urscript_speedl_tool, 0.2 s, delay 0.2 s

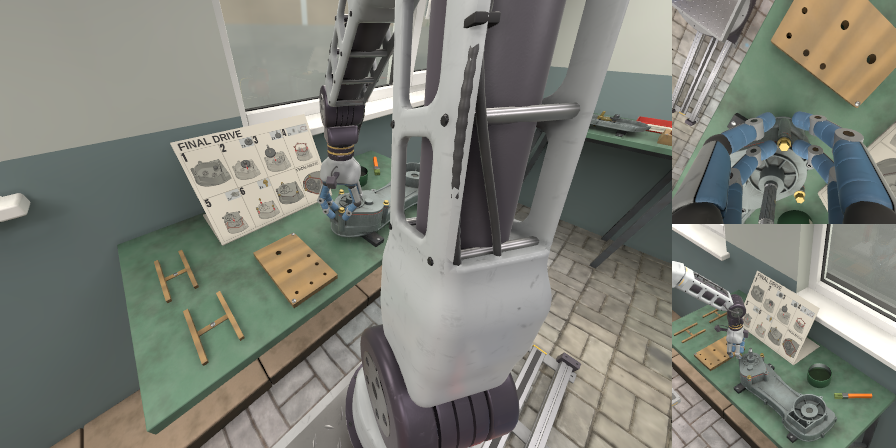R 12 366 491, 1 100 -4, -97 2 23, 18, tips 18 -17 146, 18 17 146, -18 17 146, -18 -17 146. Base. Head -39 40. Camera 490, 0 64 77, 100 0 0

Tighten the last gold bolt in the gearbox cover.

speedl(in_tool([0.001, -0.021, -0.003, 0.12, 0.00, -1.08]), a=5)
rq_move(232)
set_thumb([0.000, 0.021, 0.000])
set_index([0.000, -0.024, -0.002])
set_middle([0.000, -0.019, 0.000])
set_ring([0.000, 0.024, 0.000])
set_base([0.000, 0.000, 0.00])
set_head([0.00, 0.00])
